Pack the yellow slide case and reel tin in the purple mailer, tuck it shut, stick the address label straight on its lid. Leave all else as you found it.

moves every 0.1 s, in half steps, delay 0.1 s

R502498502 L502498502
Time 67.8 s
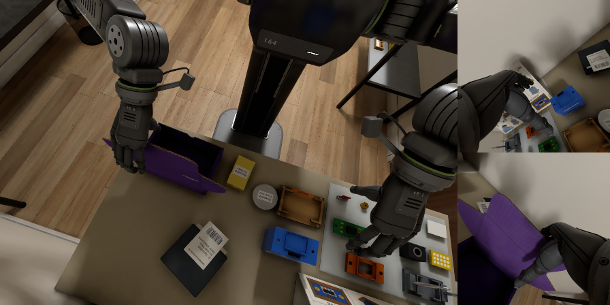C567 R467606291500600500474500403081t513490603i518589604m503589605r489590602l476588586e430563377 L562590255500600500525500597081t513510603i518411604m503410605r489410602l476412586e640542303

R506490497497498490500t500504501i500495501m500495500r500495500l500497502 L500502504
R513478491495496474500 L499510508500502500500
R528462481493496451500t500501500i500499500m500499500l500497502 L495518511500504500500
R543444473488498427500t500511502i500495501m500496500 L495522513500506500500
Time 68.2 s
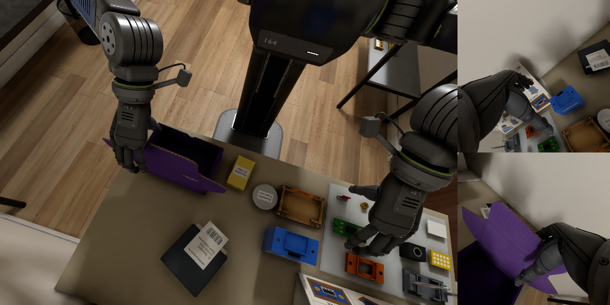C567 R469604290510600499476501403079t513493604i518584605m503585605r490585602l476585587e430563378 L561591256500600500526500597081t513510603i518411604m503410605r489410602l476412586e640542303

R561430469488502411500t500501500i500499500m500499500 L494528515500506500500
R577420467493506400500i500499500 L494532519500506500500
R587418470501510397500 L492536519500508500500
R593418472507514395500e504504477 L492538519500508500500
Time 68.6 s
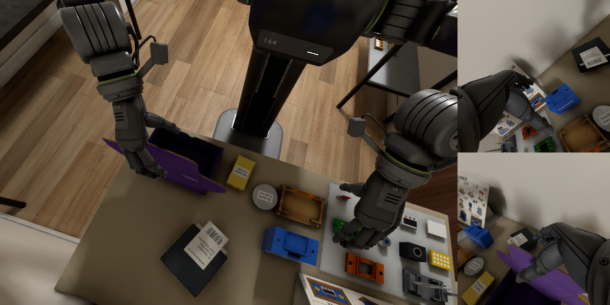C567 R482591284560580494477509403076t513495605i518583605m503584605r489585602l476584588e430565379 L560596258500600500530500596081t513510603i518411604m503410605r489410602l476412586e640544302

R592426474515516396500 L492538519500508502500
R592434476521516397500 L490538521500508502500
R586450477527518398500 L490538521500508500500
R580464475531520398500 L490540521500508500500
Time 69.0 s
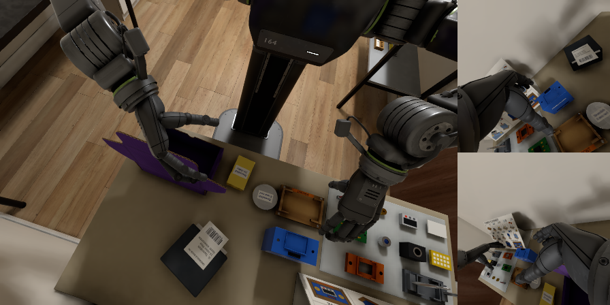C567 R499577279595530492482533407077t513494604i518584605m503584605r489585602l476584588e431566374 L558603261500600500535500594081t513510603i518411604m503410605r489410602l476412586e640547301

R572484476533522400500 L492538521500508500500e493510493
R566504477532526402500 L490538521500508500500
R555522484532532404500 L490538521500508500500
R543536491530538406500 L490538521500508500500
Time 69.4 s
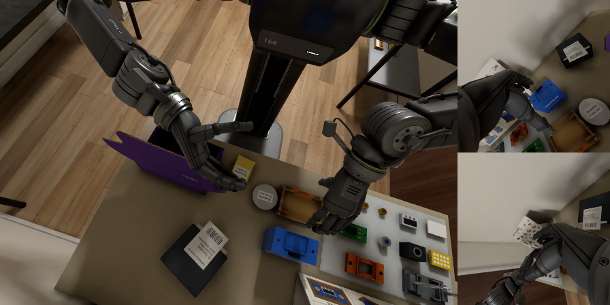C567 R512573274594473478497557418077t513494604i518584605m503584605r489585602l476584588e432572368 L556610265500600500539500592081t513510603i518411604m503410605r489410602l476412586e639549300

R530536499534542410500 L492538521500508500500
R520528502539542413500 L492538519500508502500
R514520502547540416500e516528466 L490538521500510502500
R508516499555534418500 L490538521500508500500
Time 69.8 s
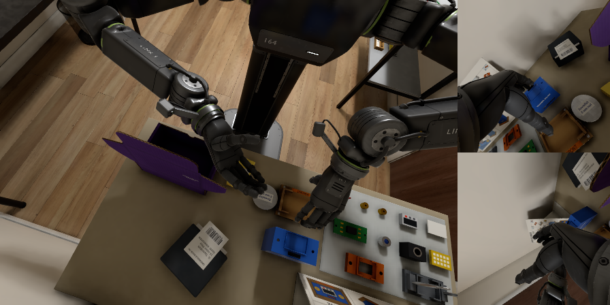C567 R516577272558438447515572432077t513494604i518584605m503584605r489585602l476584588e434581363 L554618268500600500544500590081t513510603i518411604m503410605r489410602l476412586e638552298

R504518500560530421500 L490538519500508500500
R500522502564528423500 L490538519500508500500
R501530508568530426500 L490538521500508500500e489516491
R502538516571530430500 L490538521500508500500e489514491
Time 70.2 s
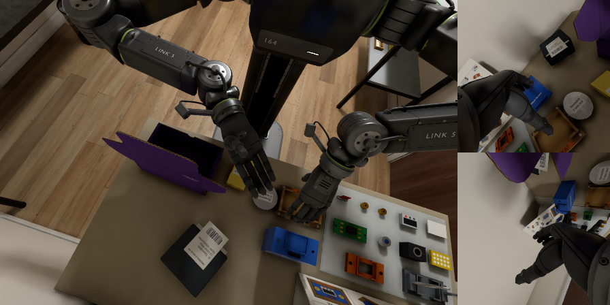C567 R515581271514446417543579456077t513494604i518584605m503584605r489585602l476584588e437583357 L552625271500600500549500587081t513510603i518411604m503410605r489410602l476412586e636556296

R503546524573532432500 L490538519500508500500
R501554530575532435500 L488538517500508500500
R500562538578534437500 L488538517498508500500
R501570546578536441500 L488538515500508500500
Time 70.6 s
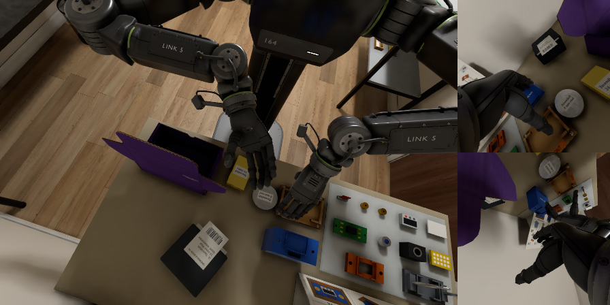C567 R514592274482490402568570480077t513494604i518584605m503584605r489585602l476584588e440583352 L550632274500600500553500585081t513510603i518411604m503410605r489410602l476412586e634559295

R502576552578540443500 L487536513500508500500
R506580556581540445500e511506487 L487534511500508502500
R510584553581542445500e505500491 L487532511500508502500
R514588551579542445500e504502496 L487532509500506500500
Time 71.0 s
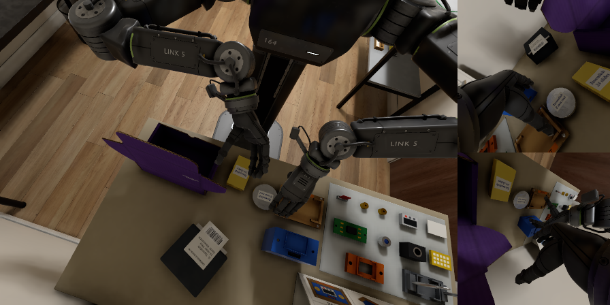C567 R514608284466546418587549491077t513494604i518584605m503584605r489585602l476584588e442584349 L547638276500600500557500582081t513510603i518411604m503410605r489410602l476412586e631564293

R521594546577544445500 L485532508500506500500
R526600539574546444500 L485532506498506500500
R532606531570546440500 L485532506498508500500
R535610522566548441500 L485530506500506500500e481518494
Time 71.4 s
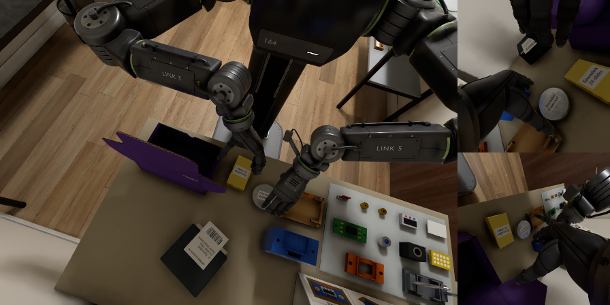C567 R518626293472587460596523482077t513494604i518584605m503584605r489585602l476584588e443587348 L545644277500600500560500580081t513510603i518411604m503410605r489410602l476412586e628568292

R534604516554544446500 L487526505500506500500e479512494
R527588511544538457500e514566521 L489520505
R519558508527526471500 L494512503500504500500
L498508504
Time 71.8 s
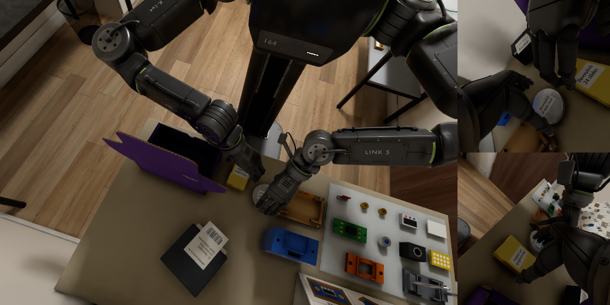C567 R524645296496600497592502461077t513494604i518584605m503584605r489585602l476584588e445600351 L542649278500600500563500578081t513510603i518411604m503410605r489410602l476412586e625570290

R504508504
hold
hold
hold
hold
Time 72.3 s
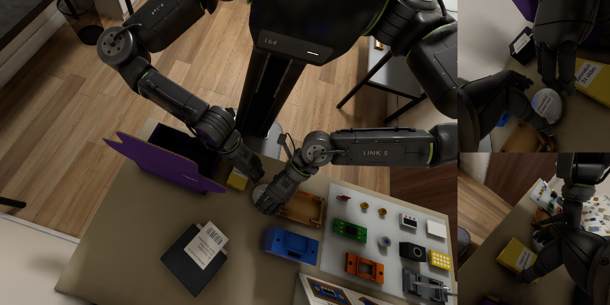C567 R525647297500600500591500458077t513494604i518584605m503584605r489585602l476584588e446603353 L542650278500600500564500577081t513510603i518411604m503410605r489410602l476412586e624571290

L500498502
R502498504
hold
hold
R500498502
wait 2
R500508500 L500506502
R500520500 L500520502
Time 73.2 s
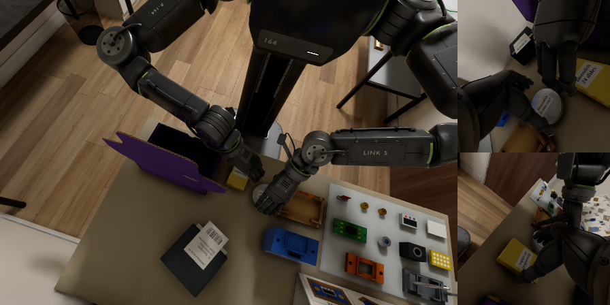C567 R525647297500600500591500458077t513494604i518584605m503584605r489585602l476584588e446603353 L542650278500600500564500577081t513510603i518411604m503410605r489410602l476412586e624571290

R500532500 L500532500
R500536500 L500538500
R500538500 L500536500
R500534500500500500500 L500534502
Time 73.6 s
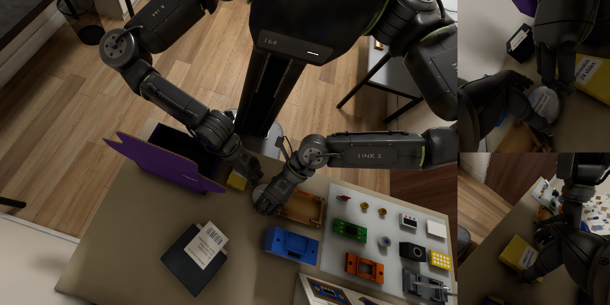C567 R525652297500600500591500458077t513494604i518584605m503584605r489585602l476584588e447605353 L542655278500600500564500577081t513510603i518411604m503410605r489410602l476412586e623575290

R500524502 L502524500498498502500
R500514502
hold
Rt500501500i500499500m500499500 Lm500501500r500501500
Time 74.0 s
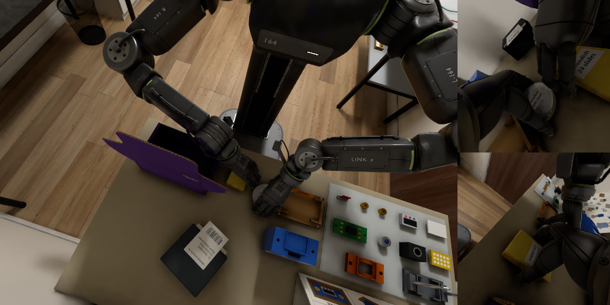C567 R524657297500600500591500458077t513494604i518584605m503584605r489585602l476584588e447607354 L542659278500600499563501577081t513510603i518411604m504411605r489410602l476412586e623579290

Rt500507500i500493500m500494500r500494500l500495502 Lt500494501i500506501m500507500r500506500l500504502
Rt500513500i500488500m500488500r500488500l501490504 Lt500489501i500511501m500512500r500512500l500509504
Rt500513500i500488500m500488500r500488500 Lt500494501i500504501m500504500r500506500l500505503
Rt500512500i500489500m500488500r500488500l500492502 Lt500491502i500504501m500504501r500506500l500504502
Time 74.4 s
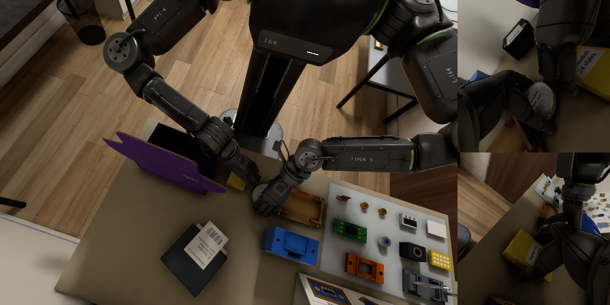C567 R524657297500600500591500458065t513500605i518577605m503579605r490580602l476580590e448607354 L542659278499600499563501577078t513506604i518417605m504414605r490416602l476416588e623579290

Rt500504500i500498500m500499500l500493501 Lt500488503i500506502m500502501r500502500
Rt500508500i500496500m500499500l500494500 Lt500488502
Rt500514499i500495500r500499500 Li499508501m500504500r500502500l500502501
Rm500498500l500500499 L500502502r500501500
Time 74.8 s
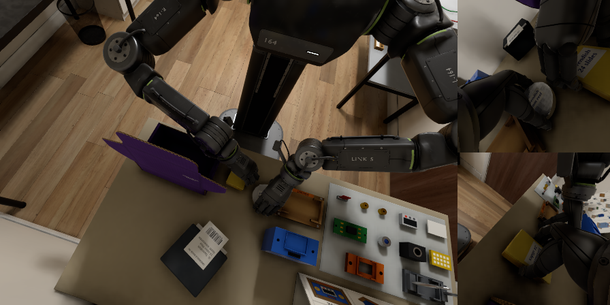C567 R524657297500600500591500458052t513506604i518571605m503572605r489570602l477570592e448607354 L542659278499600499563501578074t512503605i518416606m504416605r490421602l476420590e623579290

Rt499514499i500493500m500497500l500499500 Li499509501
Rl500498500 Lt501489501i500508501
Rm500497499l500497501
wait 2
R500486502t498513499l501499500 L500486502
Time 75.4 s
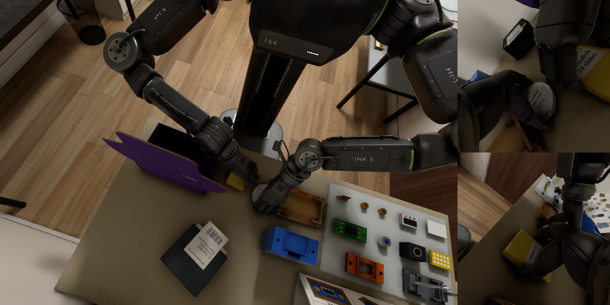C567 R524657297500600500591500458050t514508605i518570606m503571605r489571602l477570592e448607354 L542659278499600499563501578073t513502605i518417605m504417605r489421602l476421590e623579290

R500470502500498500500 L498468502e500472498
R500454502498496500500 L498446502494502501500e506464499
R500442502498492502500e495486494 L500430502488502503500e512458503
R500430502494488503500e493470487 L506418497482502504500e521458504
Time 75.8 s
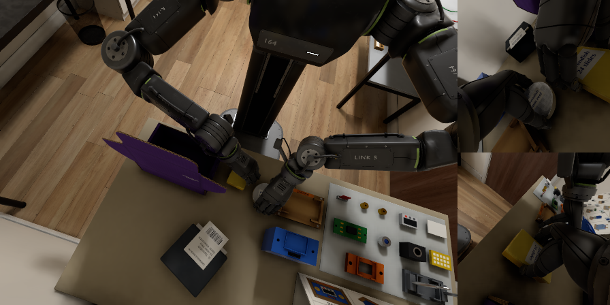C567 R524653297500600500591500459050t513508605i518570606m503571605r489571602l477570592e447606353 L542655278499600499563501577073t513502605i518417605m504417605r489421602l476421590e623575290

R502424504494484503500e492464485 L509412489478502504500e525456509
R498418504492482503500e490458485 L513412472477502507500e531458511
R496414504492482503500e493460487 L518414458475502507500e536460514
R495422507492484503500e495464489 L519424454477502507500
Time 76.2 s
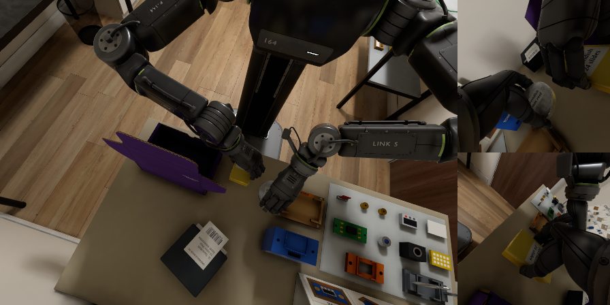C567 R524640297499600496595500467050t513508605i518570606m503571605r489571602l477570592e445600351 L543640275496599486564513576073t513502605i518417605m504417605r489421602l476421590e628567292

R497434506494486503500 L516438460480502504500
R496460504 L509462475
R498480502 L505482489
hold
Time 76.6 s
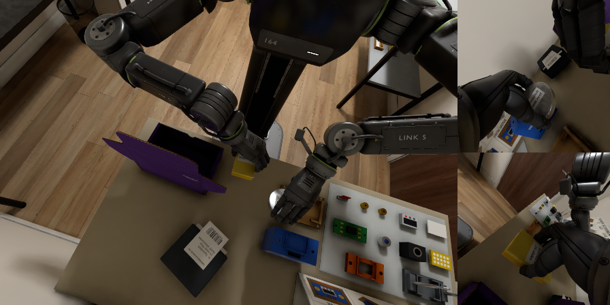C567 R523628297498600492597500476050t513508605i518570606m503571605r489571602l477570592e444594350 L545628267493596474565524573073t513502605i518417605m504417605r489421602l476421590e634562294

R500498502
Rm500498500l499498500 L500498502
hold
hold
B498498499
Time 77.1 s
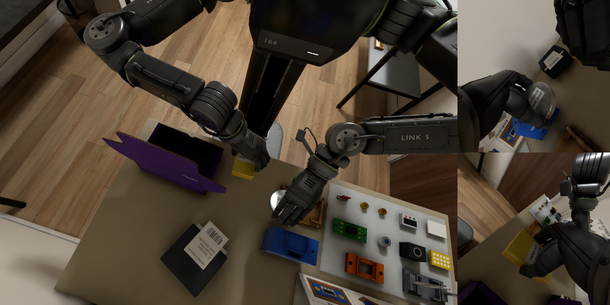C567 R523627297498600492597500476050t513508605i518570606m503571605r489571602l476570591e444594350 L545628267493596474564524573073t513502605i518417605m504417605r489421602l476421590e634562294

B491491495
Rt500513499l501497500 B481481490
B472472486
B465465483
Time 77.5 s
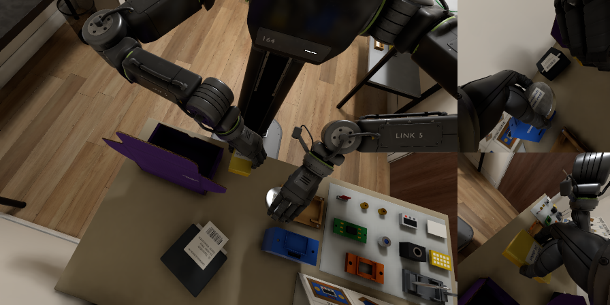C567 R520628301497600493597501475050t513508605i518570606m503571605r489571602l476569591e441594356 L542628270492597475565524572073t513502605i518417605m504417605r489421602l476421590e630562298

B459460480
B456457478
Rm500497500r501498499l500500501 B456457478
B459460479
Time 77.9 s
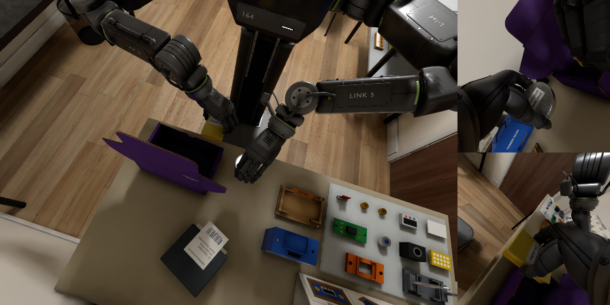C567 R502627326497600492595500469050t513508605i518570606m503571605r489572602l477568591e427594384 L522628294491596475570524568073t513502605i518417605m504417605r489421602l476421590e613562315

B464465482
B472471485
Rr500498500l500501500 B480480490
B490490495
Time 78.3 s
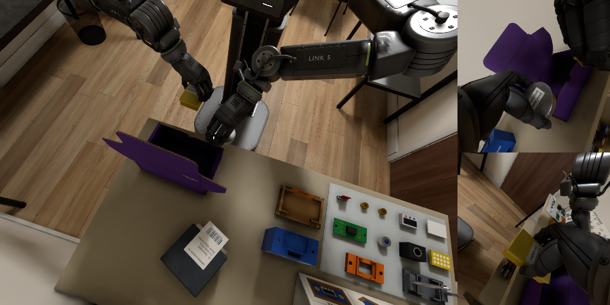C567 R487627349497600492593500464050t513508605i518570606m503571606r490572602l477568592e416594411 L505627316490596475573524564073t513502605i518417605m504417605r489421602l476421590e597562331

Lt499490501i499508501
hold
hold
hold
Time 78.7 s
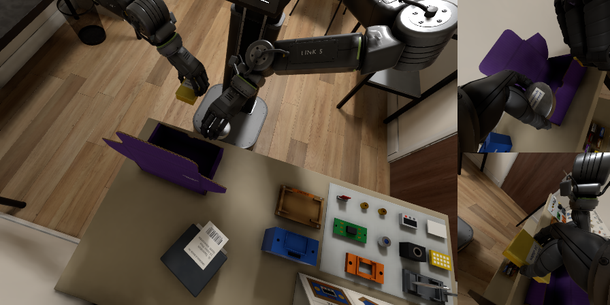C567 R485627352497600493593500463050t513508605i518571606m503571606r490572602l477569592e414594415 L503628318490596475574524563073t512503605i518418605m504417605r489422602l476421590e595562334

hold
hold
hold
hold
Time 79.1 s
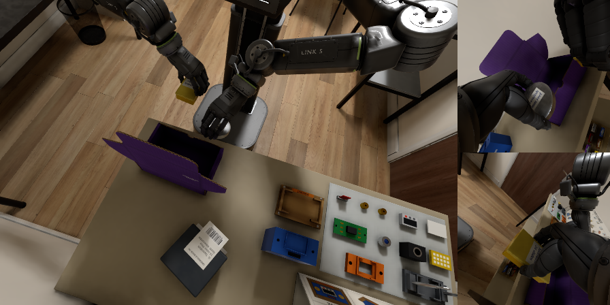C567 R485627352497600492593500463050t513508605i518571606m503571606r490572602l477569592e414594415 L503628319490596475574524563073t512503605i517418605m504418605r489422602l476421590e595562334

hold
hold
Lt501489501
Le506516499
Le514542498
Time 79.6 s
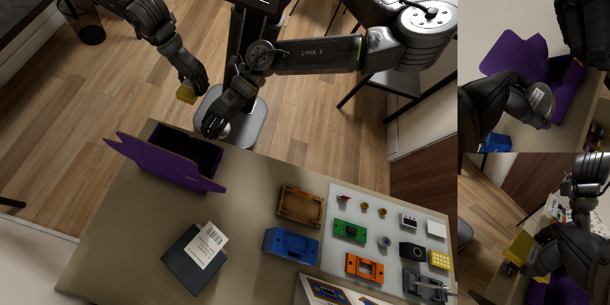C567 R485627352497600492593500463050t513508605i518571606m503571606r490572602l477569592e414594415 L503628319490596475574524563073t512503605i517418605m504417605r489422602l476421590e595562334

Le522566500
Le520572500
Le517572504
Le513556505
